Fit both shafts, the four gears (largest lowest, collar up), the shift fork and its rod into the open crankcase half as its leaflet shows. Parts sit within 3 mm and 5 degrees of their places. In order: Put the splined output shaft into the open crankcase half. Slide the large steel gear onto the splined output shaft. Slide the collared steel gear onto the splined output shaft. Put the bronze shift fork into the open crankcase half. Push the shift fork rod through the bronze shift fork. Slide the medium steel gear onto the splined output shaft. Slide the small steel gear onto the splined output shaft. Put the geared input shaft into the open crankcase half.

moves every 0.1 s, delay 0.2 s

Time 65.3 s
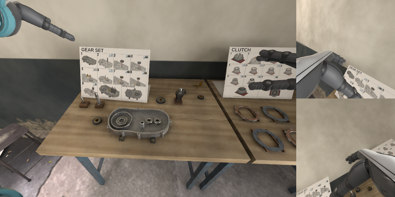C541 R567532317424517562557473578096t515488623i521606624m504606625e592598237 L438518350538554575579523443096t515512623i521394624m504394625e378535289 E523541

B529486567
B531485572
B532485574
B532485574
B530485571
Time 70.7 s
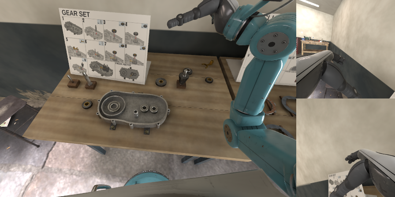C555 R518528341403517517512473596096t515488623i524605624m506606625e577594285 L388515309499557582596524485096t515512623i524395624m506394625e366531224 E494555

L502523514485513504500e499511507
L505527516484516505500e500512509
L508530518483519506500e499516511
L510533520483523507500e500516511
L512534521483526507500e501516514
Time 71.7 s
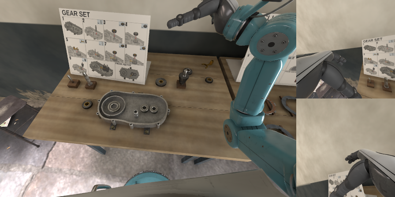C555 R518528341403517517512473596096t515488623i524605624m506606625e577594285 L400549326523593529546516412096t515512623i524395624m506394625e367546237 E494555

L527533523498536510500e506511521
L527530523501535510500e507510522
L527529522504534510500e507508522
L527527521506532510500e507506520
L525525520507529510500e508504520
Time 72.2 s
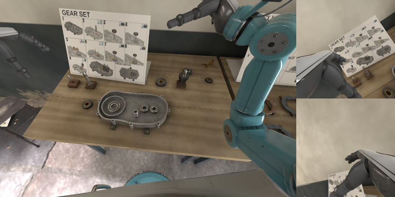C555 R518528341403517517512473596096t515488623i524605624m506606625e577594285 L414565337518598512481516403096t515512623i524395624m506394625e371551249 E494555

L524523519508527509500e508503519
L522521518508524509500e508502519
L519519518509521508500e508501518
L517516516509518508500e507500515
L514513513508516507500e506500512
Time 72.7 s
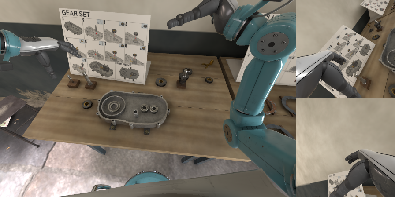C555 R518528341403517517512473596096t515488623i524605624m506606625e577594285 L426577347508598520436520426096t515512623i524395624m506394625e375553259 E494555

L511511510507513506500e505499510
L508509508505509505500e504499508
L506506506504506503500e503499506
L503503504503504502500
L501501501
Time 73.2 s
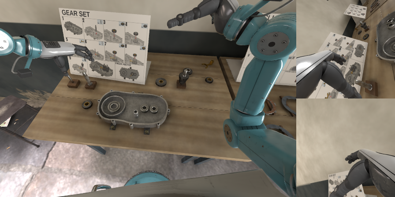C555 R518528341403517517512473596096t515488623i524605624m506606625e577594285 L432583353504596529420520443096t515512623i524395624m506394625e378553264 E494555

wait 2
L500500500
hold
L500502501t500496501i500508501m500505500
L499505502t500490501i500514501m500511500
L498507502t500489501i500514501m500512500
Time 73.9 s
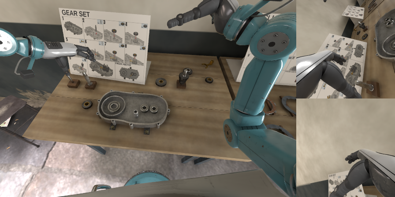C555 R518528341403517517512473596096t515488623i524605624m506606625e577594285 L432583353503595531419521445096t515511623i524397625m506395625e378553264 E494555

L498508502t500487500i500511500m500512500
L498508503t500488500i500511500m500512500
L498508503t500488500i500511500m500512500
L498508502499500500500t500487500i500511500m500512500
L497509502t500489500i500512500m500512500
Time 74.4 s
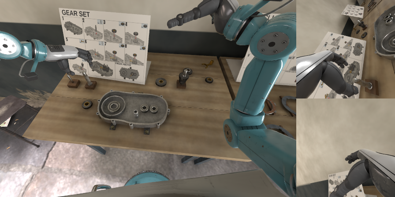C555 R518528341403517517512473596096t515488623i524605624m506606625e577594285 L431587355503595530419521445062t515492624i524418626m506414625e379554265 E494555

L497509503t500490500i500512500m500512500
L498508503t500491500i500506500m500511500
L498508502t500491500i500504500m500505500
L499508501t500497500m501504500
L500509500t500497500
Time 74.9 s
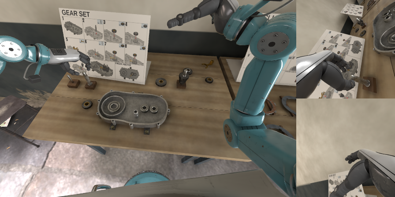C555 R518528341403517517512473596096t515488623i524605624m506606625e577594285 L430592356503595529419520445031t515477625i524431626m506431625e379556265 E494555

L500509500t500498499i500503499m500503499
L500509500t500498500i500501500m500501500
L500508500
L500508500i500499500m500499500
L500509500
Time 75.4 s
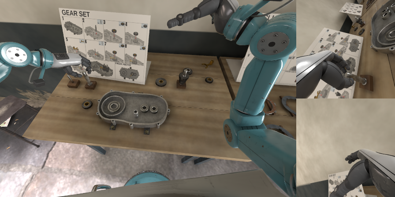C555 R518528341403517517512473596096t515488623i524605624m506606625e577594285 L430596356503595530419520445025t515474624i524434625m506433625e380558265 E494555

L500509500
L500509500
L500509500
L500509500
L500509500t500494500i500504500m500504500
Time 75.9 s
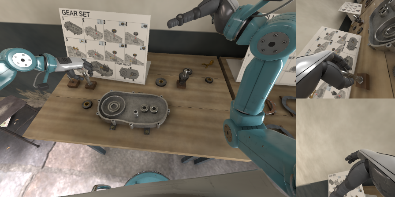C555 R518528341403517517512473596096t515488623i524605624m506606625e577594285 L430601356503595530419520445026t515474625i524433625m506433625e380560264 E494555

L500508500
L500507500i500505500m500504500
Lt499500500i500505500m500504500
Lt500501500i500505500m500504500
Li500505500m500504500
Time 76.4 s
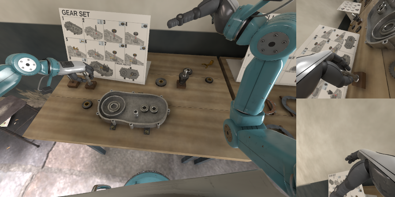C555 R518528341403517517512473596096t515488623i524605624m506606625e577594285 L430605356503595530419520445017t515469625i524437625m506437625e381561264 E494555

Li500505500m500505500
Li500505500m500505500
Li500505500m500499500
Li500506500
Lt500494499i499501499m500503499
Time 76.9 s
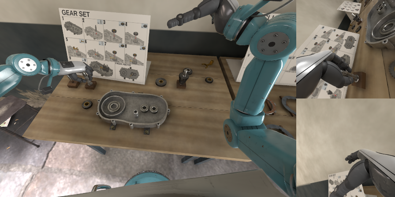C555 R518528341403517517512473596096t515488623i524605624m506606625e577594285 L430605356503595530419520445012t515471625i524445626m507442626e381561264 E494555

Lt501490497i498503498m500506498
Lt500493498i499501498m500505499
Lt501492498i499503499
L500496500t501492498m499505498
L500490500
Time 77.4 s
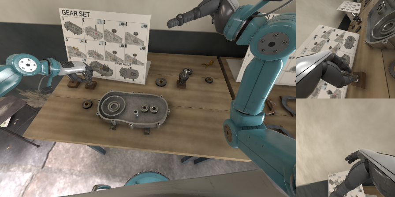C555 R518528341403517517512473596096t515488623i524605624m506606625e577594285 L430605356503595530419520445010t515469624i524446625m507442626e381561264 E494555

L504479498500501500500t500492498
L509470495500503500500
L522470489499508500500e499487505
L536478481498513501500t500490497i499504498m500505498
L548488475498517502500t500489497m500506497
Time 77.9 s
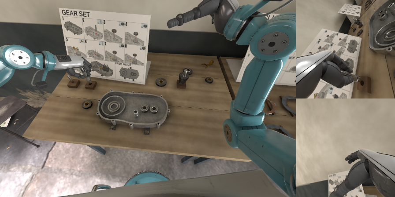C555 R518528341403517517512473596096t515488623i524605624m506606625e577594285 L432595354504595529418520447009t515469624i524446625m506442625e380559265 E494555

L553496472498519502500t500488497i499504498
L555499471498521502500
L555499471498521501500
L556499471498520501500e518503521
L556499471499520501500
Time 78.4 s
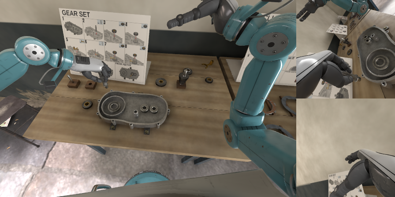C555 R518528341403517517512473596096t515488623i524605624m506606625e577594285 L461591339510597523403515480009t515468624i523446625m506443625e386559273 E494555

L556499470499521500500
L555500470499521500500
L550501473500519500500
L543504477500516500500
L529507485500511499500
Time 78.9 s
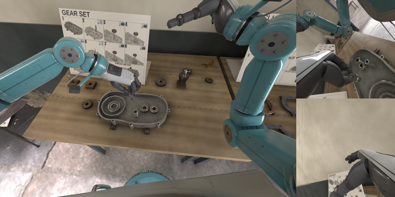C555 R518528341403517517512473596096t515488623i524605624m506606625e577594285 L488591324516597517402514513009t515468624i524446625m506442625e397561283 E494555

L516509491500506500500
L506507496500502500500
hold
L500500500
hold
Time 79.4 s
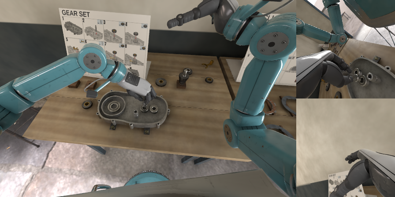C555 R518528341403517517512473596096t515488623i524605624m506606625e577594285 L499595318518597515404514526009t515468624i524446625m506442625e406564288 E494555

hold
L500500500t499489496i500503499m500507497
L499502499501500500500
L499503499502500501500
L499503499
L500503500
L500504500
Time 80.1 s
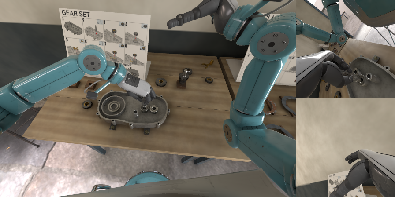C555 R518528341403517517512473596096t515488623i524605624m506606625e577594285 L498596318517597517404513526009t515468624i524446625m507442625e406564287 E494555

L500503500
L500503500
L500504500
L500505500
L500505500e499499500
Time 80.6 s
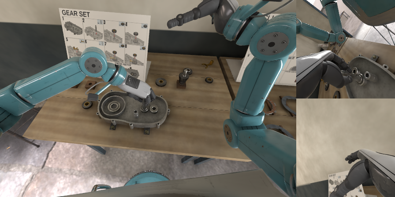C555 R518528341403517517512473596096t515488623i524605624m506606625e577594285 L498598318517597517404513526008t514467624i525446625m507442625e406565287 E494555

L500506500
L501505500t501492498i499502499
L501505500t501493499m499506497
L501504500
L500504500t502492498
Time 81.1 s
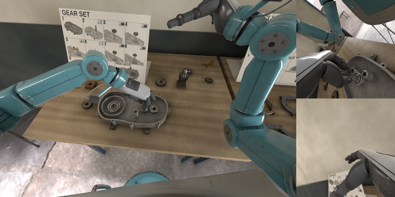C555 R518528341403517517512473596096t515488623i524605624m506606625e577594285 L498600318517597517404513526009t514468624i524446625m507443625e406566286 E494555

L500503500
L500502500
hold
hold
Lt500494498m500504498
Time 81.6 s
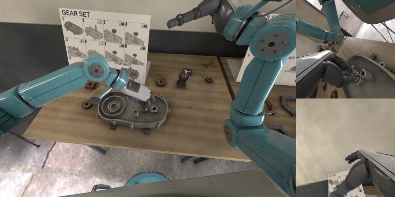C555 R518528341403517517512473596096t515488623i524605624m506606625e577594285 L498602318517597517404513526009t515468624i524446625m506443625e406566286 E494555

L500499500t500498500i500501500m500502500
Lt500501500i500499500m500499500
Lt500501500
Lt500501500i500498500m500498500
Lt500502500i500497500m500497500
Lt500505500i500493500m500493500
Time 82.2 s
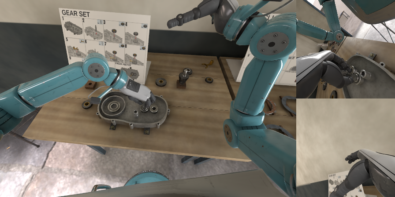C555 R518528341403517517512473596096t515488623i524605624m506606625e577594285 L498602318517597517404513526013t515471625i524444625m506442625e406566286 E494555

Li500491500
R499500500501500499500 Lt500501500
R494502499502498497500 Lt500498500
R487505498505495492500 Lm500499500
R480508498509493487500
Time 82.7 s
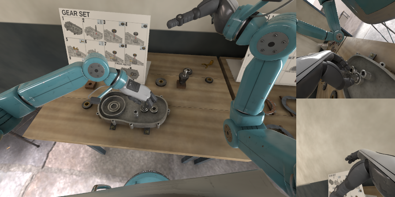C555 R517528341403519516511472595096t515488623i524605624m506606625e577594286 L498601318517597517404513526024t515474625i524435625m506435625e405566286 E494555

R474513497513490483500
R470519496515487479500 Li499500500
R469525495518485476500e515483513
R470532496520484473500e518479513
R474539499521483472500e519478512
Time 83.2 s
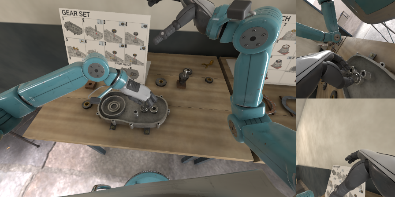C555 R505536339410543507484454587096t515488623i524605624m506606625e580590289 L498601318517597517404513526023t515472625i524435625m506434625e406566286 E494555

R479545501522482472500e519476511
R487551504522482472500e520476510
R496555509522482473500e520475508
R506556513521483474500e520475507
R515555515519484476500e520475505
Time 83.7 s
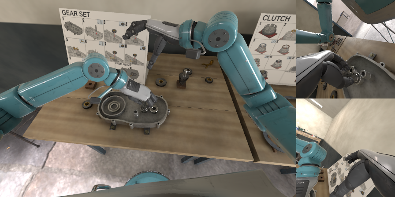C555 R495560340441580507435447554096t515488623i524605624m506606625e590578295 L498602318517597517404513526023t515472625i523435625m506434625e406566286 E494555

R523552517517486478500e519477502
R528548519515487480500e518478500
R532543519513489482500e516480500
R533536518511491485500e514483499
R530529515509493488500e512487498
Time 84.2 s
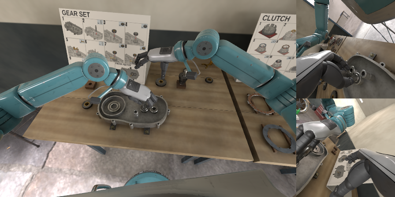C555 R506588349473593523407468518096t515488623i524605624m506606625e600566297 L498602318517597517404513526023t515472625i523435625m506434625e405566286 E494555

R526522512508495490500e509489498
R520516509505496492500e507492498
R512509506503498496500e504495499
R505504502
hold
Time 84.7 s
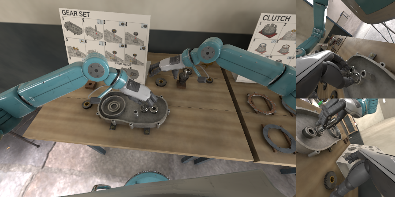C555 R521601356488593535401485505096t515488623i524605624m506606625e606559296 L498601318517597517404513526023t515472625i523435625m506434625e405566286 E494555

hold
hold
R499501502498500499500t500502501i500495501m500498500 L500496500
R498503503495500498500t500507501i500489501m500492500 L500489500
R498503503494500497500t500512501i500486501m500488500 L500475500
R498503503494500497500t500513501i500488500m500488500 L499463501
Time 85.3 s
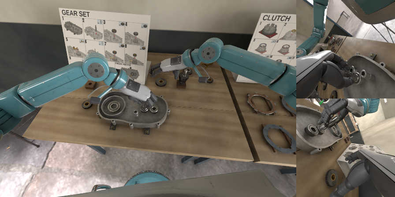C555 R521601357488593534401486505096t515488623i524604625m506606625e606559296 L498601318517597517404513526023t515472625i523435625m506434625e405566286 E494555

R498503504494500498500i500496500m500488500 L494459502501499500500
R498503504494500498500t500505499i500496500m500495500 L486465506502496500500
R498503504494500498500t500503498i500498500m500496500 L470478512504493501500
R498503504494500498500t500497500i500496500m500498500 L454490519506490502500e468488481
R498503504494500498500t500504501i500495500m500494500 L444499523507487502500
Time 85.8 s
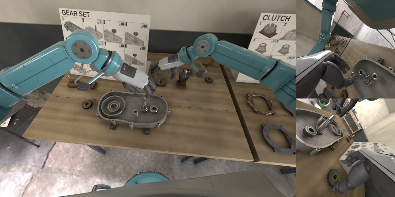C555 R520603358492597523401491506071t515503625i524589626m506589625e601559300 L496584319517597519404512524023t515472625i523435625m506434625e403558288 E494555

R498503503494500497500t500501500i500501500m501500500 L441503525507486501500
R498503503494500497500t500507500i500499500m500499500 L440507525505486501500
R498503504494500498500t500511499i500497500m500497499 L439508526503486502500
R498503504494500498500t500498499i500501500m500501500 L439510526502486502500
R498503504494500498500t500497499 L440510527502486501500
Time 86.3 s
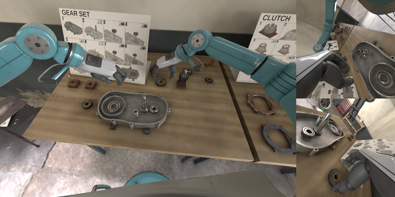C555 R520605359497599511400496507063t515508625i524586626m506586625e594558304 L464583333508594533400508501023t515472625i523435625m506434625e384555272 E494555

R498503504494500498500 L439511526501486501500e488495483
R498504503494500498500t500498500 L439510527500486501500e491495487
R499508502 L439510527500486501500e494497492
R500512501499500499500 L440511526500487501500
R500514500 L445509524501488501500
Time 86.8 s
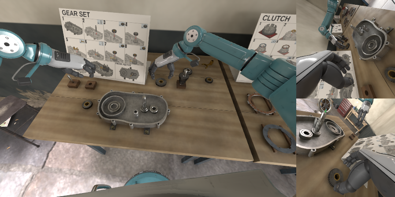C555 R519607361500600500400500507066t515507624i524587626m506587625e587558307 L432589348498594535403507476023t515472625i523435625m506434625e378554264 E494555

R500514499t500504500i500498500m500497500 L452508520502489500500
R500514500t500506500i500496500m500495500 L467505514503492500500
R500513500i500496500m500495500 L482503508502496501500
R500508500t500505500i500496500m500495500 L494502503501498501500
Rt500499500i500495500m500495500 L499500501
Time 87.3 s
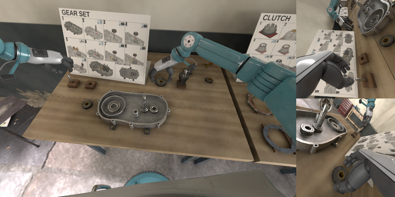C555 R519614361500600500400500507059t515510624i524584626m506584625e586561307 L408593358492593536409508459023t515472625i523435625m506434625e378554264 E494555

Rt500499500i500495500m500495500
Ri500495500m500495500
Ri500495500m500495500
Ri500494500m500498500
Ri500494500m500501500
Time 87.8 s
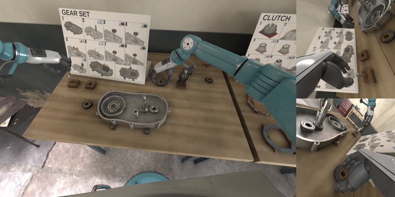C555 R519615361500600500400500507052t515510624i524578626m506577625e586561306 L407593359491593536410507458023t515472625i523435625m506434625e378554264 E494555

Rt500502500i500499500m500499500
Rt500508500i499498499m500496499
Rt501514499i499495499m500493498
Rt501516498i499493498m500493498
hold
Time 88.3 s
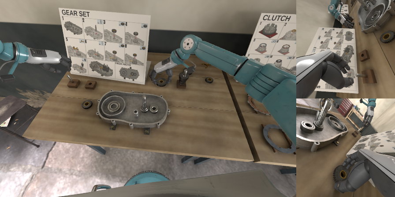C555 R519615361500600500400500507049t515511624i524574625m506575625e586561306 L407593359490593536410507458023t515472625i523435625m506434625e378554264 E494555

Rt501516498i499491498m500492498
Ri499491499
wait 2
R499497497502500501500
R497492493504501502500
R493480483510502504500
R488469472514503506500e536490486
R484457462514504508500
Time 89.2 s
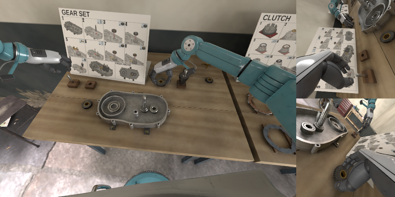C555 R517612358498600507400497508047t516512624i524574625m506575625e592561304 L407593358491593536410507458023t515472625i523435625m506434625e378554263 E494555

R481450457510504508500
R479449456505504506500 L500501500
R478451456499504504500
R478459458493505501500
R478472459488505497500
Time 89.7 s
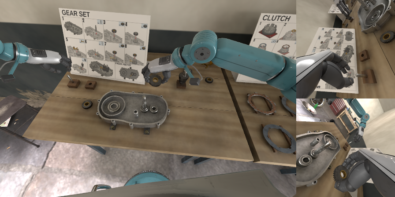C555 R507587337488597523402485515047t516512624i524574625m506575625e603554300 L407593359491593536410507458023t515472625i523435625m506434625e378554264 E494555

R480492464486504494500
R483509471486503492500
R489514481489502493500
R494511490493501496500
R498506496497501498500
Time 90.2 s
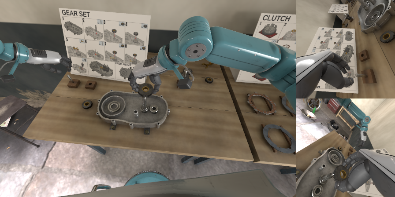C555 R498584320499600502403498524047t516512624i524574625m506575625e593551307 L407593359490593536410507458023t515472625i523435625m506434625e378554264 E494555

Rt500516498
hold
hold
R499500500
R499501500
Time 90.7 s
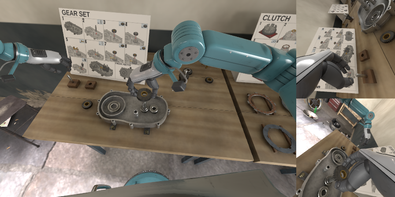C555 R498586319501600500403501525047t515512624i524574625m506575625e591552307 L407593359491593536410507458023t515472625i523435625m506434625e378554264 E494555

R499504500
R499506500500500501500
R499508500
R500510500
R501513500
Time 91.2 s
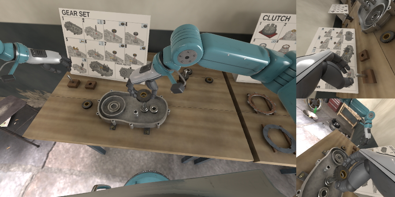C555 R497589319500600500403500525047t515512624i524574625m506575625e591553307 L407593359491593536410507458023t515472625i523435625m506434625e378554264 E494555

R500516500
R500519500
R500521500e501507497
R501521500
R501521500
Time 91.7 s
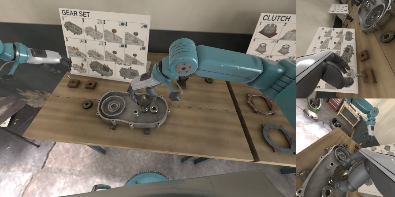C555 R497597319500600500403500525047t515512624i524574625m506575625e592557306 L407593359491593536410507458023t515472625i523435625m506434625e378554264 E494555

R500519500
R500515500
R500509500
R500505500
hold
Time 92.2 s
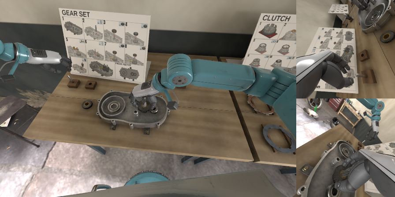C555 R497607319500600500403500525047t515512624i524574625m506575625e592562304 L407593359491593536410507458023t515472625i523435625m506434625e378554264 E494555

hold
Rt501512499i500494499m500494499
Rt500504500i500498500m500498500
R500499500t500499500i500501500m500501500
Rt500499500m500501500
R500500500t500498500i500502500m500502500
Rt500498500i500502500m500502500
Rt500495500i500507500m500507500
Rt500497500i500508500
Rt501500500
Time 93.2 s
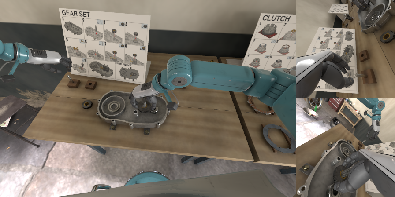C555 R497607319500600500403500525055t515508624i524578626m506579625e592562304 L407593359491593536410507458023t515472625i523435625m506434625e378554264 E494555

Rt500503500
R500499500
R500497500
R501491500
R502484501
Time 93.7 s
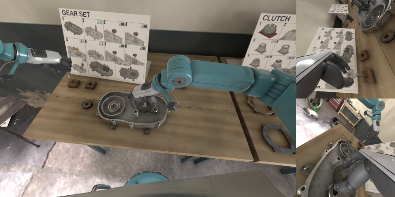C555 R497606319500600500403500525060t515509624i524584626m506584625e592562304 L407593359491593536410507458023t515472625i523435625m506434625e378554264 E494555

R507477506504501502500
R515471514509502505500
R527469522513504507500
R537468531516506509500
R543472537516507508500
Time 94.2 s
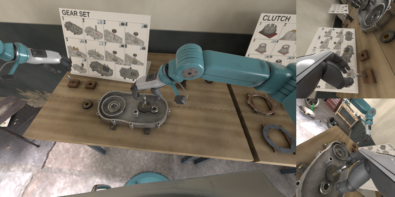C555 R502596323495600508404493526060t515509624i524584626m506584625e597558303 L407593359491593536410507458023t515472625i523435625m506434625e378554264 E494555

R545477540514507505500
R545484541509507502500
R544491542505508500500e520487484
R544499542503508499500e513489489
R544506542501508497500
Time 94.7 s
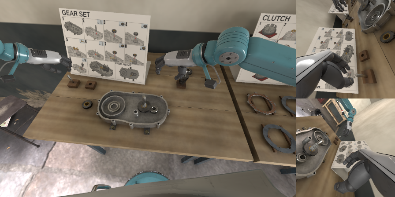C555 R527583346489594533410477536060t515509624i524584626m506584625e617550289 L407593359491593537410507458023t515472625i523435625m506434625e378554264 E494555

R544517542500508497500
R544529542500508497500
R542537539501508498500
R538537535503507499500
R528530526504505500500
